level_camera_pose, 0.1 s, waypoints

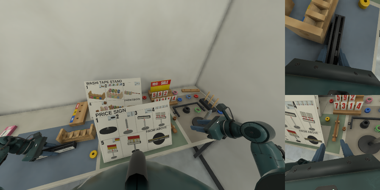R 279 434 273, -41 72 56, 81 0 58, 49. L -522 628 221, 55 82 18, 31 0 -95, 32. Base. Camera 1445, 0 65 76, 100 0 0
R570609318459572556581500558049 L370657305555582518531500405032 B500500500

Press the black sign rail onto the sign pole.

L370657305555582518531500405001 B500499500
